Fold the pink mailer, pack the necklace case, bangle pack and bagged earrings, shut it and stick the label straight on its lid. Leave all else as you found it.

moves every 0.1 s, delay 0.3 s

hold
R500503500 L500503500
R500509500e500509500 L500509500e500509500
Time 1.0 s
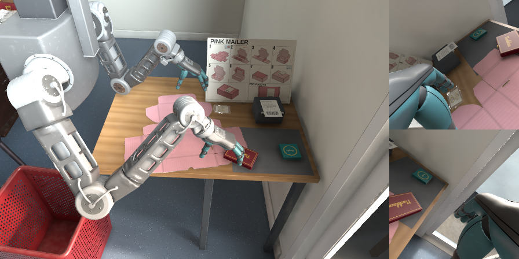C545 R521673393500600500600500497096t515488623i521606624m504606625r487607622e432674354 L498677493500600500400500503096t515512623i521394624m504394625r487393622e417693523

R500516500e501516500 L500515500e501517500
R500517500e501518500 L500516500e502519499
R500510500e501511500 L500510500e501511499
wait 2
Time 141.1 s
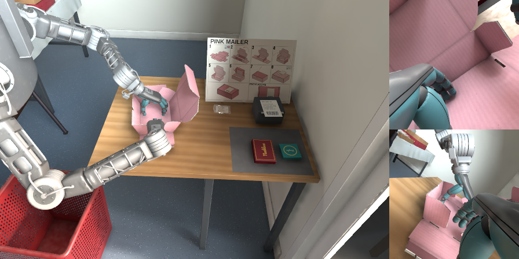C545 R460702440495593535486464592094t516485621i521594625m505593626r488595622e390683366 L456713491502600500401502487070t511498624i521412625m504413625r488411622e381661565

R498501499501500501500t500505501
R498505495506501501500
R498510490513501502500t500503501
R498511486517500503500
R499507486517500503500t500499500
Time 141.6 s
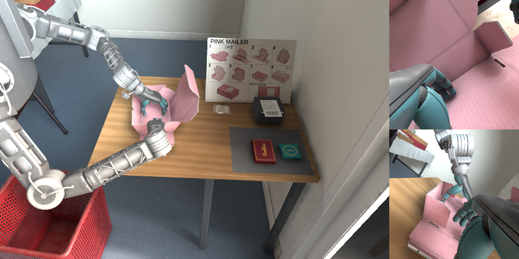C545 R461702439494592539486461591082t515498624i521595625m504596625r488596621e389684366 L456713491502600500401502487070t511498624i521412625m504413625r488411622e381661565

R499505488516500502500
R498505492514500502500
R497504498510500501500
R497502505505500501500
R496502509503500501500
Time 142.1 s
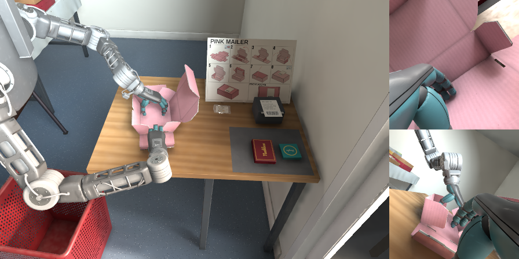C545 R461705434491577563489436576081t515499625i521595625m504596625r488596621e385687369 L456713491502600500401502487070t511498624i521412625m504413625r488411622e381661565

R496502511
R496502511502500500500
R496502512
R496502512502500501500
R496502512
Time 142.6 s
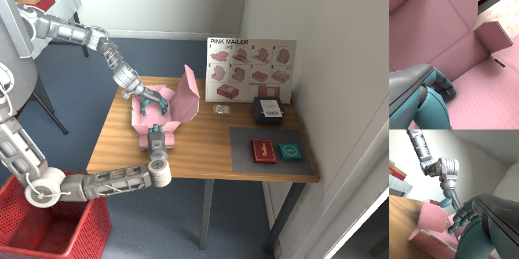C545 R460705439490572568490431571081t515499625i521595625m504596625r488596621e384689372 L456713491502600500401502487070t511498624i521412625m504413625r488411622e381661565

R496495512503500501500
R495488511504499500500
R496482508506500500500t500499500
R497480507507500501500
R497479508509500502500t500503500
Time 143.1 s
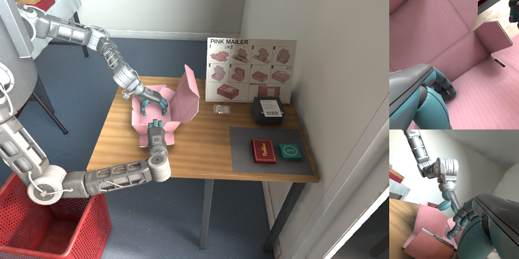C545 R459704445489570571490428569082t515498624i521595625m504596625r488596621e384690374 L456713491502600500401502487070t511498624i521412625m504413625r488411622e381661565

R497479510511500502500t501505500
R496481512513500502500t500507501
R495484514514500502500
R495488516514500502500t500505501
R495491516514500502500
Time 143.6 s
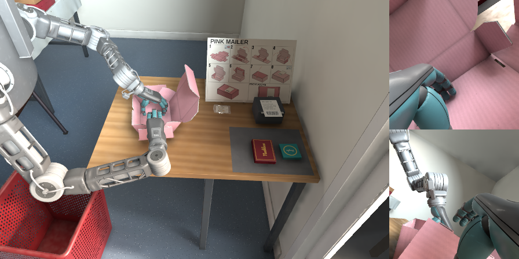C545 R459692449488558580492419558084t515496624i521595625m504596625r488596621e384691378 L456713491502600500401502487070t510498624i521412625m504413625r488411622e381661565

R495494515513500502500
R496497513510500502500
R497502502501500500500
R499507490492500499500t501499500
R500513482486500499500
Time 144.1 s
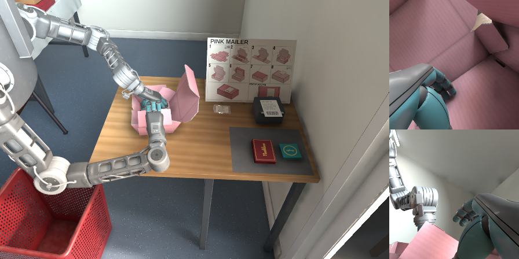C545 R457685457486537592495407537079t515501625i521595625m504596625r488596621e382695388 L456713491502600500401502487070t511498624i521412625m504413625r488411622e381661565

R500517481484500498500t501497500
R499520484485500498500t501496500
R499521487488500499500
R498518496498500500500t500498500
R497513505508500501500
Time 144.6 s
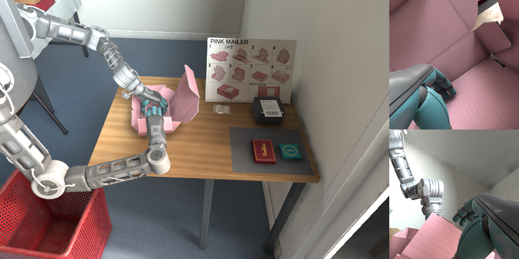C545 R459692450488557581492418556081t515499625i521595625m504596625r488596621e383692379 L456713491502600500401502487070t511498624i520412625m504413625r488411622e381661565

R496508508509500501500t499500500
hold
Rt499501500
Rt500502500
Rt500501500 L493516501
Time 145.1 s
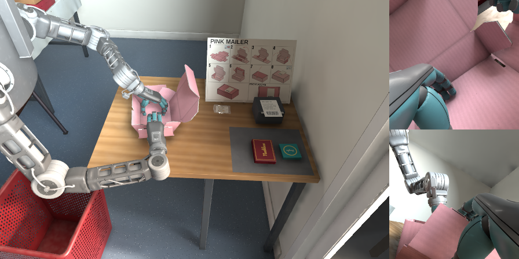C545 R458698451488553584492415552083t515497625i521595625m504596625r488596621e383693382 L456713491502600499401502487070t511498624i521412625m504413625r488411622e381661565

L493510501
L494503501
L495495501
L496487501
L496473502500499500500t501500500
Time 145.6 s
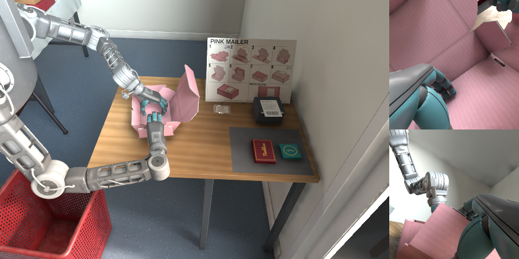C545 R458698451488553584492415553082t515498625i521595625m504596625r488596621e383693382 L455712491502600500401501487069t511496624i521412625m504411625r488411622e381661565

L495464504500499501500
L494466507e503485508
L496482506
hold
hold
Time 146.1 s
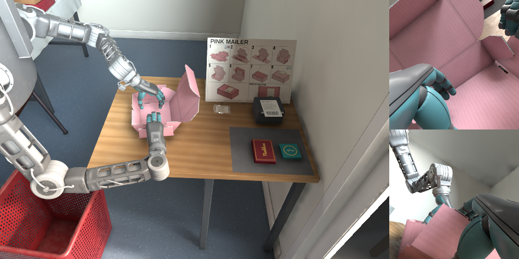C545 R458698450488553584492415553082t515498625i521595625m504596625r488596621e383693382 L452701492501600500401501486067t515494624i521412625m504412626r488411622e381658567

L500498500
R500500500 L501490505
L502480511
L499475523500500501500
L495475531
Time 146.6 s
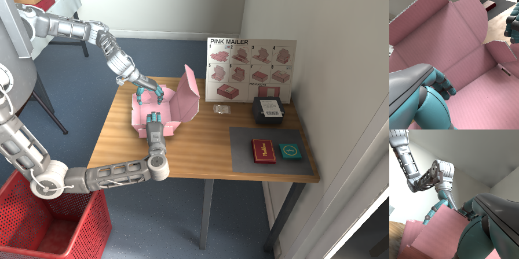C545 R458698450488553584492415553082t515498625i521595625m504596625r488596621e383693382 L451697493501600500401501486067t515494624i521412625m504412626r488411622e382655569

L495485524
L497495509
hold
hold
hold
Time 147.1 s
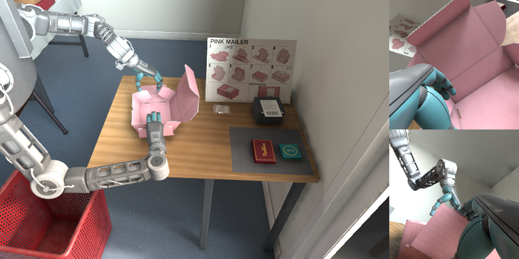C545 R458698451488553584492415552082t515498625i521595625m504596625r488596621e383693382 L450687504500600500401500486067t515494624i521412625m504412626r488411622e377650577

hold
L501500501
L502500501
hold
L501500501
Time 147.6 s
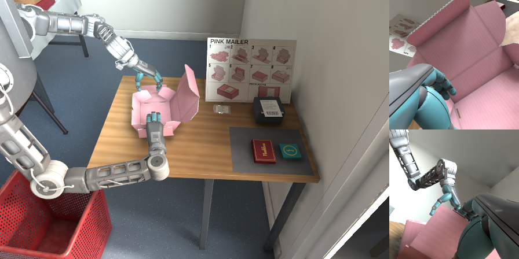C545 R458698450488553584492415553082t515498625i521595625m504596625r488596621e383693382 L450687504500600500401500486067t515494624i521412625m504412626r488411622e377650577

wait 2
Lt500501500i500499500
Lt500508500i501490498m500495499r500499500
Lt497522497i500477494m500482496r500490498
Lt500533488i500467487m500470490r500476493
Lt502530486i500469485m500470488r500465486
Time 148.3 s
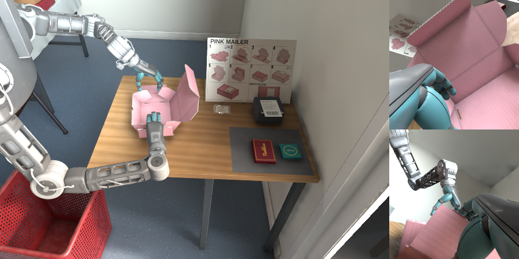C545 R458698450488553584492415553082t515498625i521595625m504596625r488596621e383693382 L451687504500600500401500486068t515494624i521412625m504412626r488411622e377650577

Lt501521485i500480488m500475487r500472488
Lt500510491m500485491
Lt499505495i500497497r500491494
Lt500502498r500495496
L501501502500499501500t500496504i500505504m501505504r500503502
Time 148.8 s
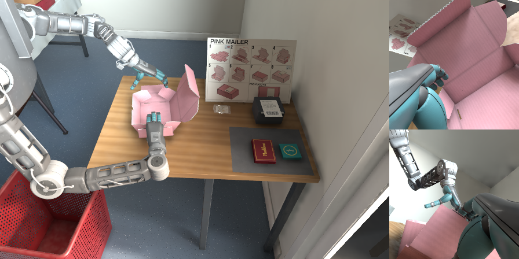C545 R458698450488553584492415553082t515498625i521595625m504596625r488596621e383693382 L451687504500600500401500486096t515533610i521372609m504374612r487375609e377650577

L503504510497497505500i500505504
L506506518494495509500i500504504m500505504
L508507522492495511500t500498501i500501500m500501500e494495508
L507506519493496509500t500501499i500500501m500501501e495496506
L504503511496497505500t500499500i500501500
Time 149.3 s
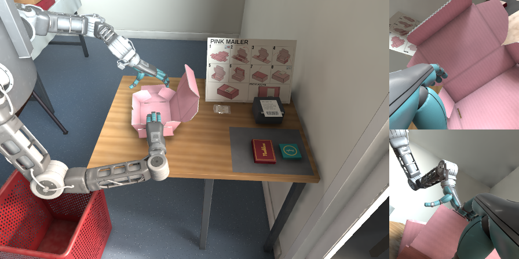C545 R458698450488553584492415553082t515498625i521595625m504596625r488596621e383693382 L451688507495600497402495483096t515532610i521375611m504374612r487375609e376650578

L501501503t500495503i500504503m500502502
Lt500499502i500501501m500500501
Lt500498501i500501501m500501500
Lt500503498i500499499m500499499
Lt500501499
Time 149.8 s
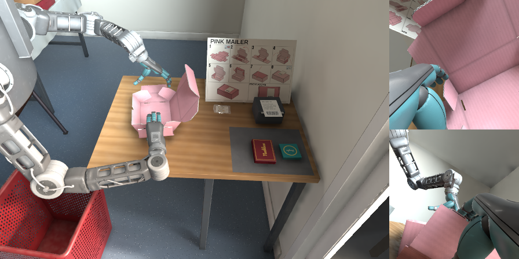C545 R458698450488553584492415553082t515498625i521595625m504596625r488596621e383693382 L453690513485598488404483479096t515531611i521377612m504376614r487375609e374649580

Lt500501500
hold
hold
L500500499
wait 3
L501505501
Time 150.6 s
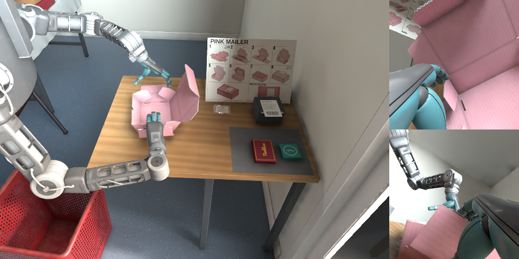C545 R458698450488553584492415553082t515498625i521595625m504596625r488596621e383693382 L453690513485598488404483479096t515531612i521377612m504376613r487375609e374649580

L503509502
L503511501500501501500
L502510501
L500509501
L498508500
L496508499m500501501
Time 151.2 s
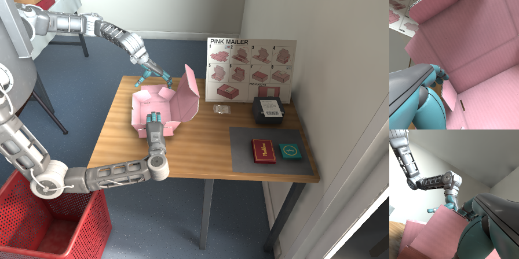C545 R458698450488553584492415553082t515498625i521595625m504596625r488596621e383693382 L454693513484598488404482479096t515531612i521377612m504376613r487375609e374650579

L494509498
L493509497m500504503
L493510496499500502500m501507504
Lm501509505
Lm501511506
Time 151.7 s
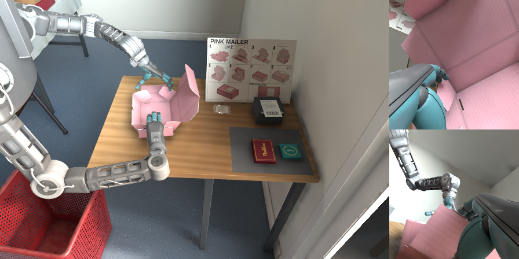C545 R458698451488553584492415553082t515498625i521595625m504596625r488596621e383693382 L453696513487598489403484479096t515531612i521377612m503370610r487375609e373652580

Lm501512507
Lm501514507
R499499500 Lm502515507
R499494505503500500500 Lm502515507
R498489511506500501500 Lm502515507
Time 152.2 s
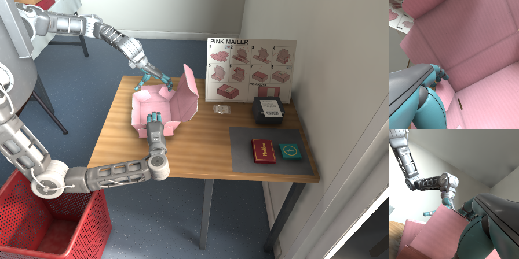C545 R458698451488553584492415553082t515498625i521595625m504596625r488596621e383693382 L453696513488599489403486479096t515531612i521377612m503369610r487375609e373652580

R498488514509500501500 Lm502515507
R497490513511500501500 L494509498m502514507
R497493511513500502500e499503510 Lm502513507
R497496509513500502500t499502500e500502505
R497499507511500502500e500501503
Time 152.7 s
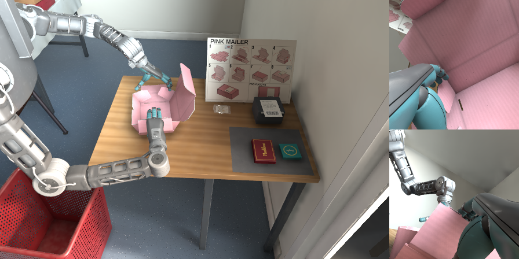C545 R458693455487545588493411544083t515497624i521595625m504596625r488596621e382694387 L453696513489599489403487478096t515531612i521377612m504375612r487375609e373652580

R497499506509500501500e500500504
hold
R498500502502500500500 Lm501510505
Rt499502500
R499501500 Lm500508505
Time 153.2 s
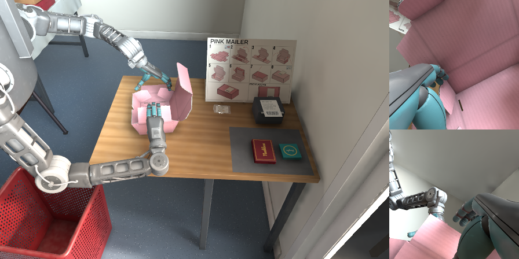C545 R457690459486527595496404527082t515498624i521595625m504596625r488596621e382695388 L453696512490599489403488479096t515531612i521377612m505378614r487375609e373652580

hold
Lm500507504
hold
hold
R498503501499500500500t500514500i500488500m500488500r500487500 Lm501507504
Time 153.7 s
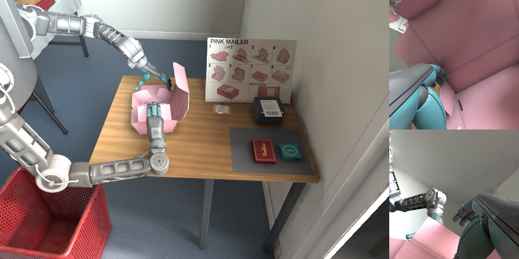C545 R457690460486526595496404526082t515499624i521595625m504596625r488596621e382695389 L453696512489599489403487479096t515531612i521377612m504377614r487375609e373652580

R498506502497501500500i500487500
R498507502497501500500t500513500i500488500m500488500r500488500 Lm501507503
R498506501497500500500t499512500i500488500m500488500r500488500 Lm501507503
R499505500497500500500t499511500i500489500m500488500r500489500 Lm501507503
R499505500498500499500t499504500i500498500m500499500r500495500
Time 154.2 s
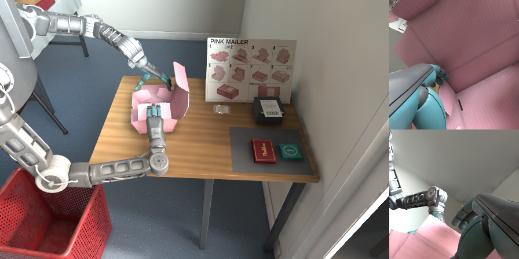C545 R457692460487529595496404529059t516510624i521583625m504584625r488584621e382695388 L453696512489599489403487479096t515531612i521377612m504376614r487375609e373652580

R499505501498500499500t500514498i500493499m500498499r500497500 Lm502506504
R498505501498500500500t501525494i500487497m500495498
R499504500498500500500t502531491i499482496m500490498r500498500
R499504500497500500500t501522494i499487497m500491499
R499503499497500500500t498482505i500511503m500502502
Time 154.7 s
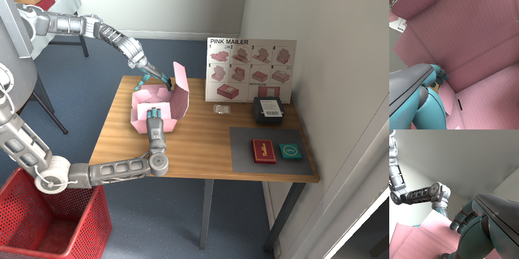C545 R457694460487534593495406533038t516521624i521573625m504576625r488574621e382694387 L453696512489599489403487479096t515531612i521377612m504376613r487375609e373652580

R499502498497500500500t497470508i501516504
R498502499t497467507i501514503 Lm501508504
R498502500498500499500t498479501i500503500
R498503499498500499500t500500499 Lm500509504
R499502498498500500500t501508499
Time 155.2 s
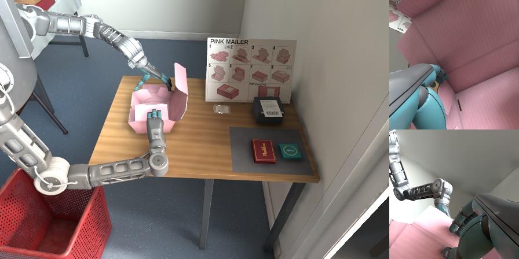C545 R457696460487538592495408538040t515518625i521573626m504572625r488573621e382694386 L453696512489599489403487479096t515531612i521377612m505375613r487375609e373652580

Rt501511499i500499500
R499501499499500500500
Lm500509505
Rm500499500
hold
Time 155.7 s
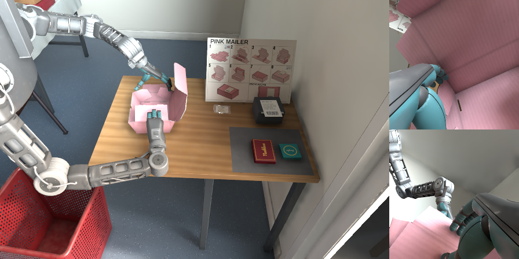C545 R457697459488541591494409540037t515520624i521572625m504573626r488573621e382694385 L453696512489599489403487479096t515531612i521377612m505375613r487375609e373652580

Lm500509505
R499501500
Rm500498499
Lm500510505
Rm499498499
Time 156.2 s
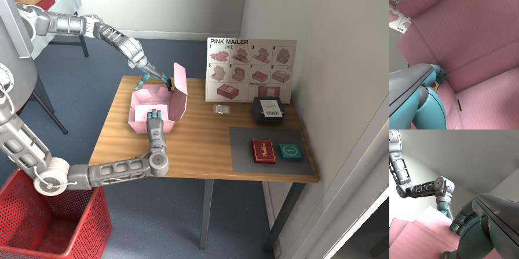C545 R457697459488541590494409540036t515521624i521572625m504573626r488573621e382694385 L453696512489599489403487479096t515531612i521377612m504375613r487375609e373652580

hold
hold
Rm500499500 L488512499498501506500m501511505
L482515498498501507500
L477518497498501506500
Rm500500501 L476520496499501504500
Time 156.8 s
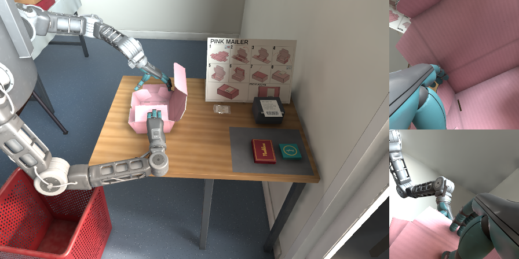C545 R457697459488541590494409540036t515521624i521572625m503572625r488573621e382694385 L453696512489599489403487479096t515531612i521377612m504375613r487375609e372652580

R498501499 L477521496499500503500
Rm501500501 L480520497499500504500m501505505
L484518498
L489516499
L492515499498500508500m499515508
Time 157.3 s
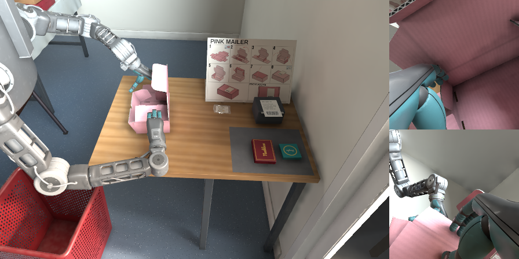C545 R457697459488541590494409540036t515521624i521572625m504572625r488573621e383694385 L446698511494599490402492479096t515531612i521377612m505375612r487375609e367654583

Rm500501500 Lm499517509
Lm499518509
L492515500498500508500m499519509
L491518501499501504500m499521510
L490521501500502500500m498522510
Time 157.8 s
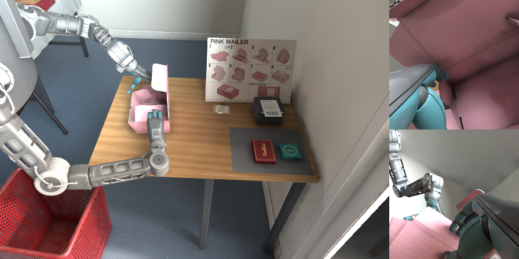C545 R457697460488541590494409540036t515521624i521572625m504572626r488573621e383694385 L444699511496599490402494480096t515531612i521377612m505370611r487375609e366654583

L489521500500500499500m498523510e493504502
L490520497499496500500m498524510e497505499
L493518495499491503500m498526510
L495516493499487505500m497527510
Rm499500499 L497514491498484507500m496529510
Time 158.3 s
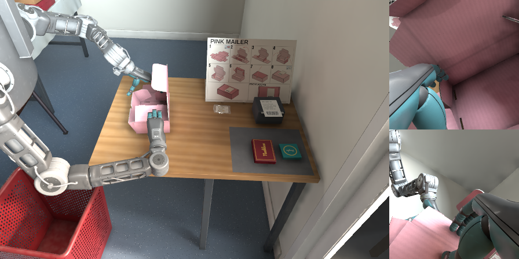C545 R457697459488541590494409540036t515521624i521572625m504573626r488573621e383694385 L444701511505600492402503481096t515531612i521377612m505369611r487375609e363655585

Rm499499499 L498514490498483507500m495530509
L499515490499482506500m495531509
Rm500499500 L500516491499482505500m495531509
L499517491499483504500t501497502m497511505r500505504
L498517493499485504500t501494504i500501501m497506503
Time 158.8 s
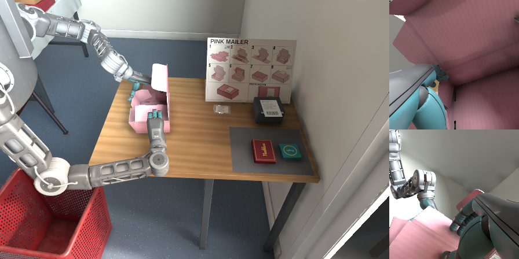C545 R457697460488541590494409540036t515521624i521572625m503573625r488573621e383694385 L446702507512599495410509458096t514532611i521377612m507372612r487375609e370661576

L496517495499490505500m498504502r500501502
Lm498507504r500502502
Li500501500m497509505
Rm501500501
Rm501500501
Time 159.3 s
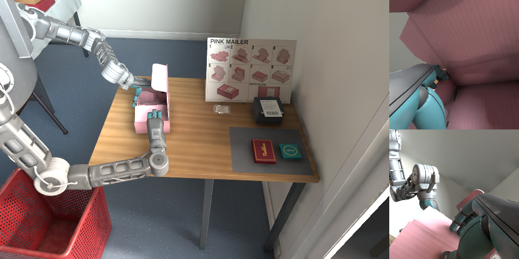C545 R457697459488541590494409540036t515521624i521572625m504572625r488573621e383694385 L448704504516599500421512440096t513528614i521377613m507368609r487377611e375665568

R498501500499500500500
R491501500495503500500
R485500500490506500500
R487501501487505499500 Lr501504502
R494501503486502499500
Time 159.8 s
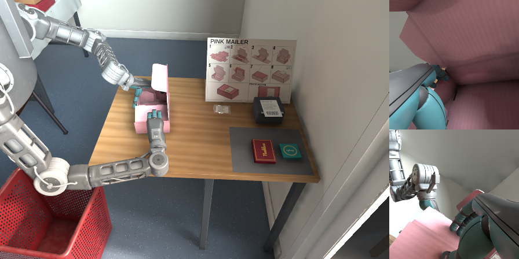C545 R457697459488542590494409541036t515521624i521572625m504572626r488573621e381694384 L448704504515599501421512439096t514527614i521378613m507367608r487376611e375665568

R499502505486500499500m500499500
R499503505486500499500
R499505505484500499500m499499500e510491485
R499506505481500499500
R499505506479500499500
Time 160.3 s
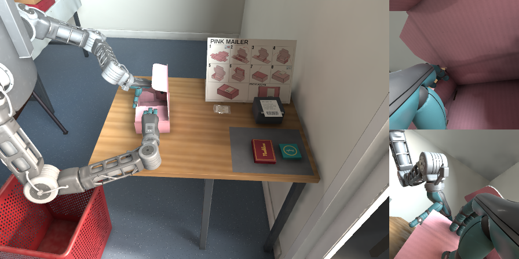C545 R454697460494560580495420560036t515521624i521572625m505573626r488573621e378694378 L448704504515599501421512439096t514527614i521378613m507367608r487376611e375665568

R498504507479500499500
R498504507479500499500
R498504505480500500500
R499505504480500500500m500498500
R498506505480500499500
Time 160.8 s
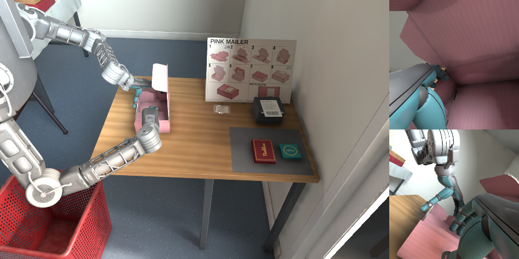C545 R453700462496583556493444582036t515521624i521572625m504573625r488573621e385689371 L448704504515599501421512439096t514527614i521378613m507367608r487376611e375665568

R498507505480500499500
R498508504481500499500
R499510502482500499500
R499513502485500499500i501500500m501499500
R499514501489500500500
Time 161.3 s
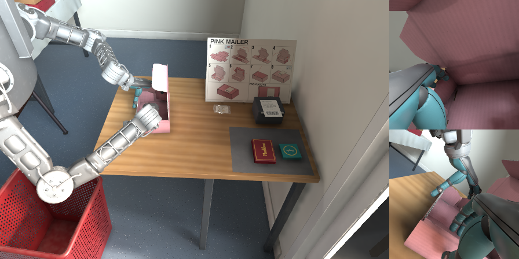C545 R453703464499598521492479598036t515521624i521572625m504572625r488573621e397681371 L448704504515599501421512440096t514527614i521378613m507367608r487376611e375665568

R498515500493500500500
R498511499
hold
Ri499499500
hold
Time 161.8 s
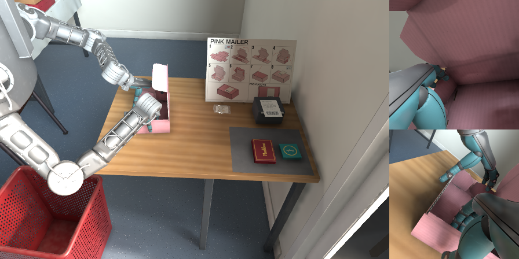C545 R453709464501600500492500600036t515521624i522573625m504572625r488573621e401680374 L448704504515599501421512440096t514528614i521378613m507367608r487376611e375665568

R498502498499500501500t500504500m499500500r500495500
R499503498496500500500
R499504497494500500500t500504500r500495500
R499504496t500504500i500499500r500501500
R499504495
R499504494t500503500
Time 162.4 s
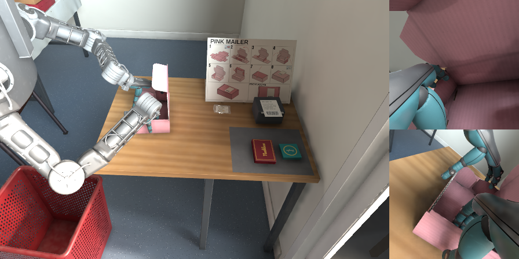C545 R453709464501600496492504600033t515525624i521573626m504573625r487570622e402679375 L448704504515599501421512440096t514528614i521378613m507367608r487376611e375665568

R499504494t500503500i500499500m501500500
R499504494t500503500
R499504494t500503500
R499505494t499503500m500499500
R499505494m499500500r500499500
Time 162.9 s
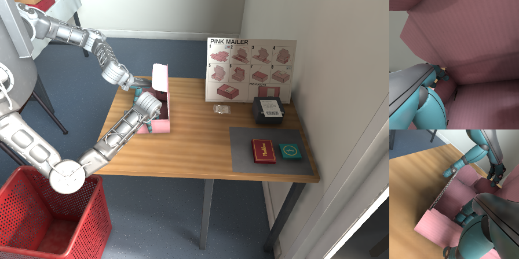C545 R453710463501600495492505600030t516530624i521575626m504575625r487573622e402679374 L448704504515599501421512440096t514528614i521378613m507367608r487376611e375665568

R499505494t500502500
R499504494t500501499i500496499m500498500
Rt501510496i500490498m500495499r500498499
Rt502520492i500484496m501492498r500496499
Rt503525489i499480495m500490497r500495499
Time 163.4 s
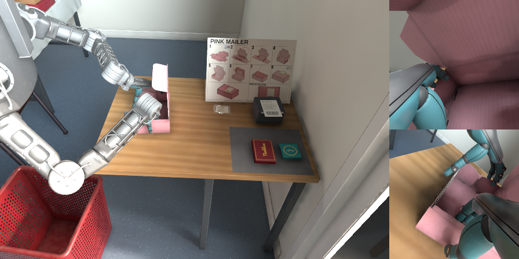C545 R453710462501600496492504600027t515533624i521576626m504576625r487574622e401679374 L448704504515599501421512440096t514528614i521378613m507367608r487376611e375665568

Rt503521491
Rr500496499
Rt503517492m501492498r501495499
Ri500482496
Rt502515493i500484496r500496500 L496509500
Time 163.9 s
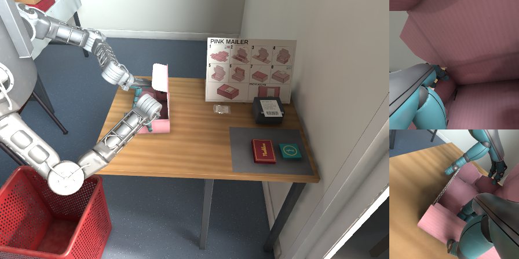C545 R453711461501600495492505600016t515541621i521572625m504573624r487572621e401679374 L448704504515599501421512440096t514528614i521378613m507367608r487376611e375665568

Rt502511496i500486497m500494499r500497500 L494505500496501505500
R498501499t501509497i499488498m500495499 L492500500496503506500e497495508
R498501500t501507498i499489498 L489493501495506507500r500499498
R498501501t501506498i500490498m500496499 L489487501494510508500t501498501i500501501r500497497
Rt501506498i500492498m500497499 L488482500495513508500t501497501m499506503
